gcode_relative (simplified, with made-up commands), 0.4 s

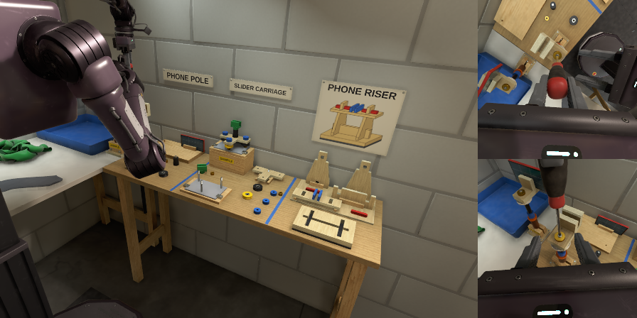R 492 103 359, 65 50 -57, 60 -80 0, 54. L 544 137 458, 0 0 -100, -83 -55 0, 28. Base. Camera -313 -772 649, 81 38 -44, 44 -90 5

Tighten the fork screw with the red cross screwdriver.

T1 G91 G1 X0.0 Y-0.3 Z0.0
T2 G91 G1 X-1.1 Y0.1 Z-0.6 A0.0 B-0.3 C-40.6 S0.3
